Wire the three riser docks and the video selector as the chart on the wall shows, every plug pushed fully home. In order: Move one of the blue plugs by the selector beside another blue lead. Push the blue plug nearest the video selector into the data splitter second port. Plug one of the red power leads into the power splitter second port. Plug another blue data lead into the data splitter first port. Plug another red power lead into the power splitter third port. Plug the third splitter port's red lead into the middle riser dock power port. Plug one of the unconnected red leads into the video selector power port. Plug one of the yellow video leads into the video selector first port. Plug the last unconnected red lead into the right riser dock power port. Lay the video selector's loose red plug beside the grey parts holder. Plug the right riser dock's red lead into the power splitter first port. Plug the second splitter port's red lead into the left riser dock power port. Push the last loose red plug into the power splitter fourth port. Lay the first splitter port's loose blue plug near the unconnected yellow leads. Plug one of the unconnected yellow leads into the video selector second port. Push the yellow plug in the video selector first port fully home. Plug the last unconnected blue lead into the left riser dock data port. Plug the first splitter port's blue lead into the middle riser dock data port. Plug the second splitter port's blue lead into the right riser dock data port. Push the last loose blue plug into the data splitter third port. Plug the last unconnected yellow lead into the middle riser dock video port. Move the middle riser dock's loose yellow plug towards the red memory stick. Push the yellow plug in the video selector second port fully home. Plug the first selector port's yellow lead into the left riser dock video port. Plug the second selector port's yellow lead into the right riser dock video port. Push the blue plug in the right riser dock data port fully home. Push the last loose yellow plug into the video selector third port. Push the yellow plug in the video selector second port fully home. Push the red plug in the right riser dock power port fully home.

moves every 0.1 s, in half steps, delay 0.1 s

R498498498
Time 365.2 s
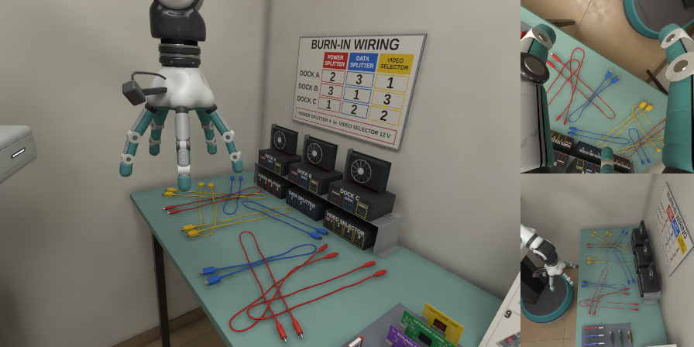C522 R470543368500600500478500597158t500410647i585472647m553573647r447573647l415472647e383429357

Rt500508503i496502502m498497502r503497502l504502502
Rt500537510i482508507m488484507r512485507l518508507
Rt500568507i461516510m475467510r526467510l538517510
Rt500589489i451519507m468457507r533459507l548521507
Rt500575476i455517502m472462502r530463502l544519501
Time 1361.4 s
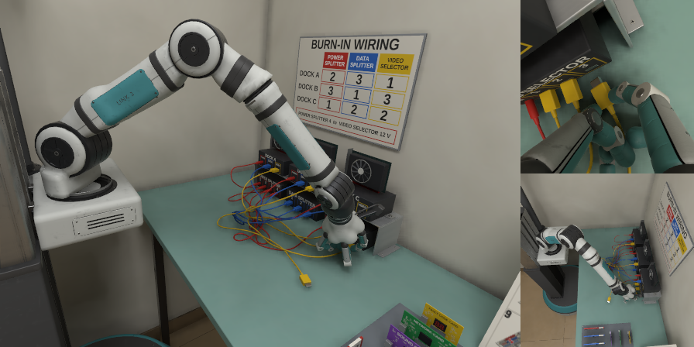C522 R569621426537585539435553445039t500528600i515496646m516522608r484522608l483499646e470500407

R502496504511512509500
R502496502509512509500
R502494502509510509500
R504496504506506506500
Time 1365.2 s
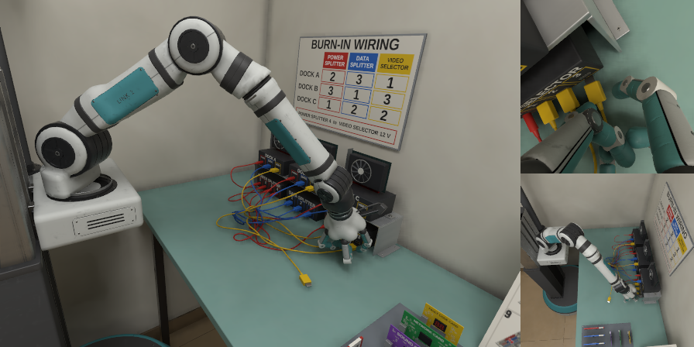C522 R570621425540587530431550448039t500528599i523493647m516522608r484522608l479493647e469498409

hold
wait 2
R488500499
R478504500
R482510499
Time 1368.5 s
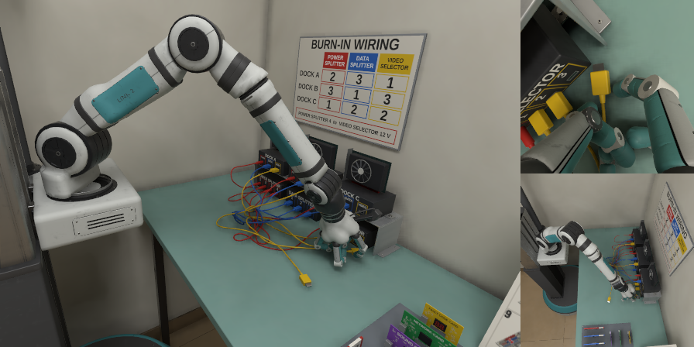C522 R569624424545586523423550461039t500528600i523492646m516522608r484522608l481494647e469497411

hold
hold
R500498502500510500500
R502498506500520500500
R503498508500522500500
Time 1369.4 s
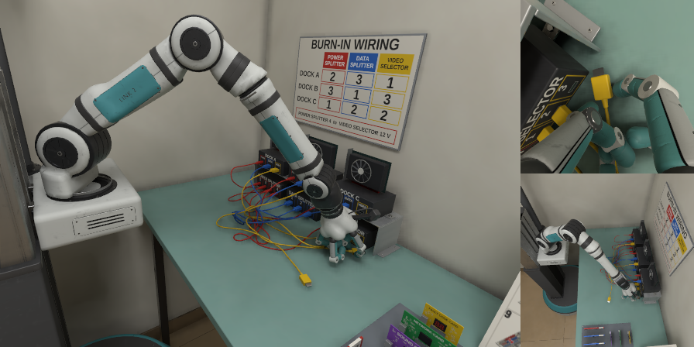C522 R570624426549587512416550481039t500528600i523492646m516522608r484522608l482494647e468497415

R506500502500518500500
hold
hold
R498498498500502500500l501500500
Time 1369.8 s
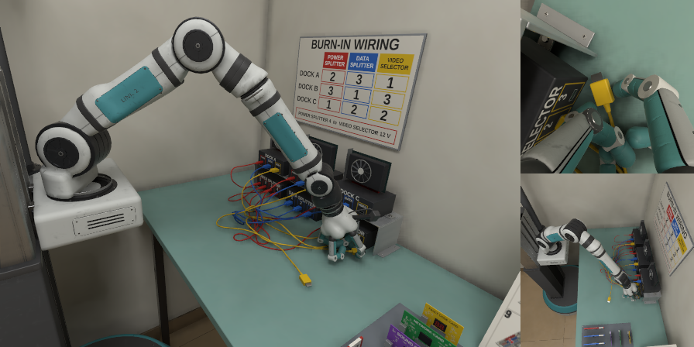C522 R571624426549587508414550487039t500528599i523492646m516522608r485522608l480493647e469498416

hold
hold
hold
hold
R500498500
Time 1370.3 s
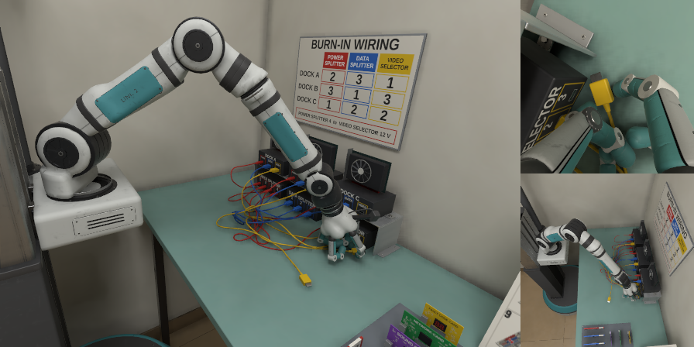C522 R571624426549587508414550488039t500528600i523492646m516522608r485522608l481493647e469498416

hold
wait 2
R500498500
R502498500
hold
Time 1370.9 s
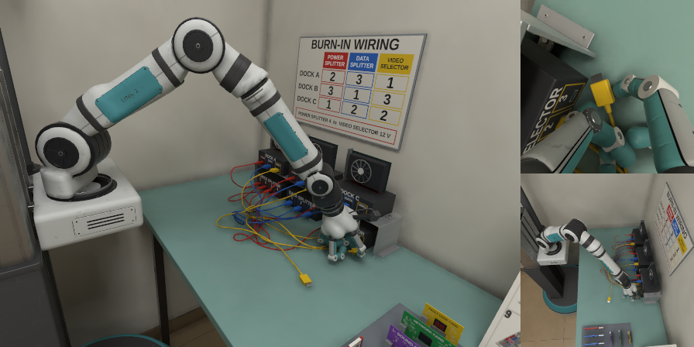C522 R572624426549587508414550488039t500528599i523492646m516522608r485522608l481493647e469498416

hold
hold
Ri494502500l502501500
hold
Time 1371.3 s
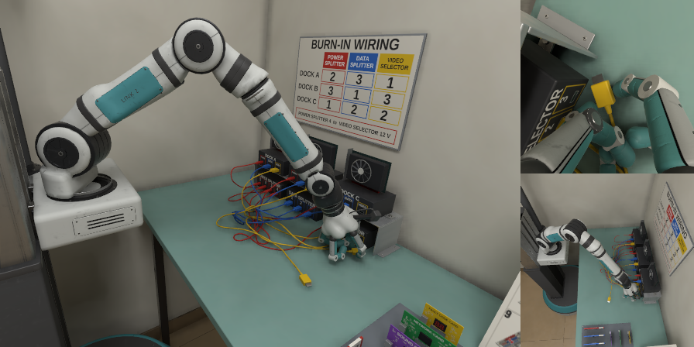C522 R572624426549587508414550488039t500528600i522493647m516522608r485522608l481494647e469498416

R498500500500500500500
Ri498501500
Ri498501499l501501499
Ri497501499l502501499
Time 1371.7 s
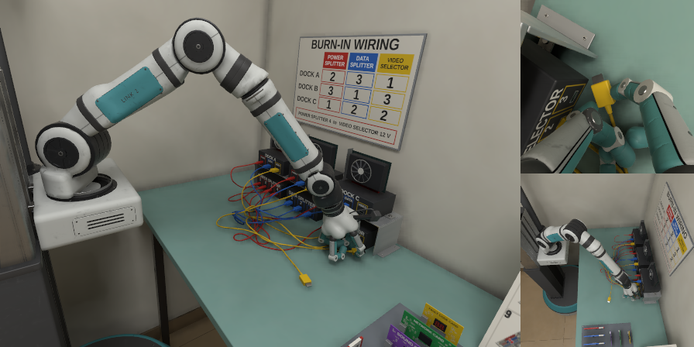C522 R572624426549587508414550488039t500528599i518494647m516522608r485522608l482494647e469498416

Ri496502499
Ri495502498l502501498
Rl503501498
hold
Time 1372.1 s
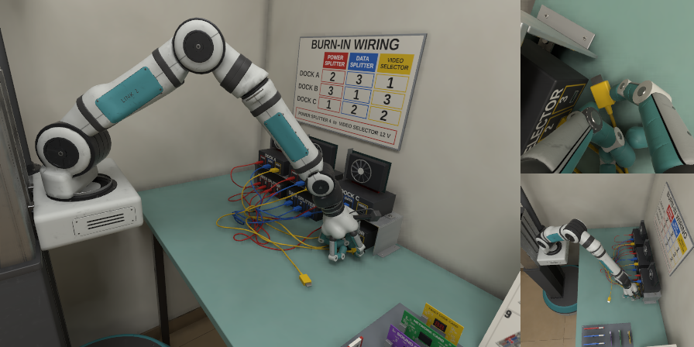C522 R572624426549587508414550488039t500528600i517494647m516522608r485522608l482495646e469498416

hold
Ri484505493l514504494
Ri483505491l515504493
Ri485505492
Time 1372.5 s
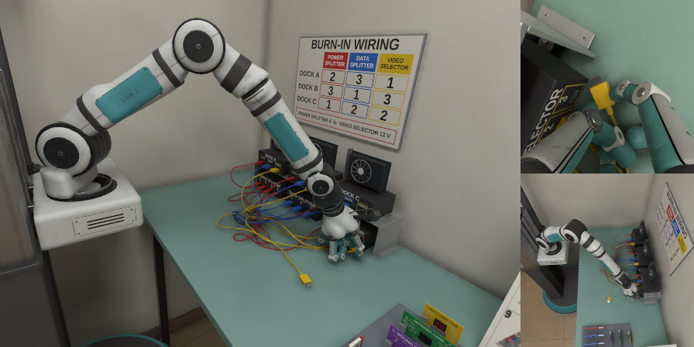C522 R572624426549587508414550488039t500528599i515496647m516522608r485522608l483497646e469498416

Rl515501493
hold
Ri485503492
hold
hold
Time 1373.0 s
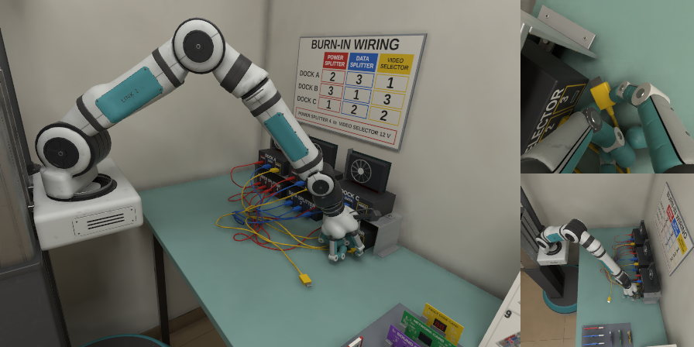C522 R572624426549587508414550488039t500528600i516496647m516522608r485522608l484497646e469498416

hold
R500494496
R499488492
R501482486500496500500
R502480476502488500500
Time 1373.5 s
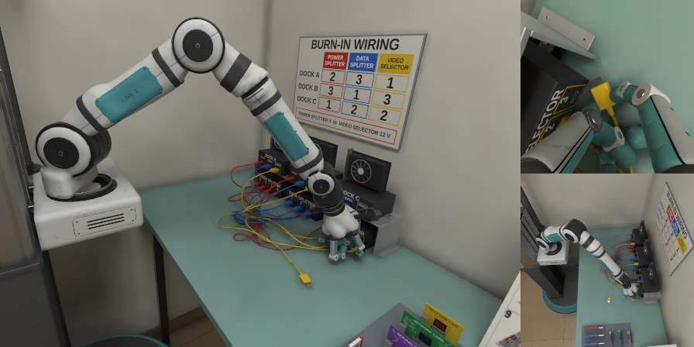C522 R572623425549587508414549487039t500528599i516496647m516522608r484522608l484497646e468497415

R507482457502478500500
R510486443500472500500
R506490453500472498500
R502494474500474498500
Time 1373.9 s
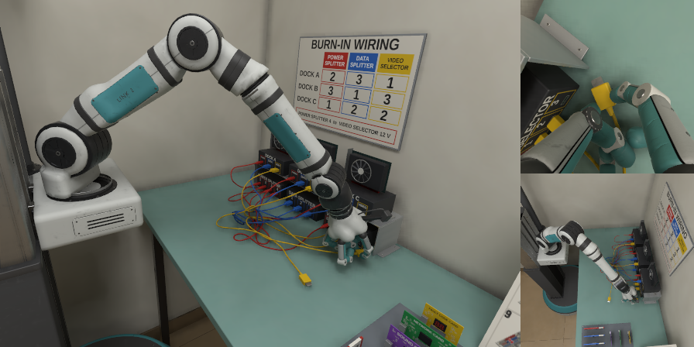C522 R574620416547587516417549473039t500528600i516497647m516522608r484522608l484497646e469497408

R497498484502476498500
R495498486502478498500
R493498491500478498500
R490498497500480498500
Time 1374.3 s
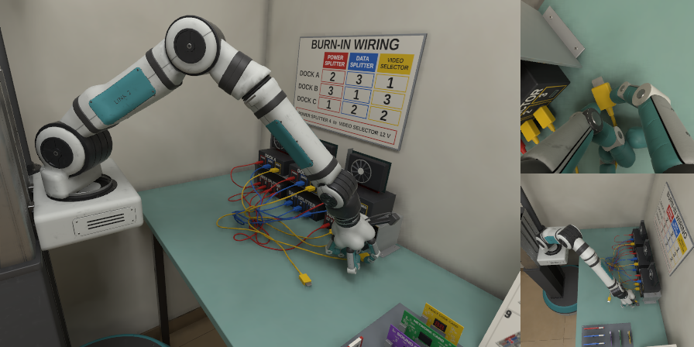C522 R573620413544586525424551459039t500528599i516497647m516522608r484522608l484497646e469499404

R488498499500480498500
R488498501500480498500
R489500507500480500500
R487500513500480500500
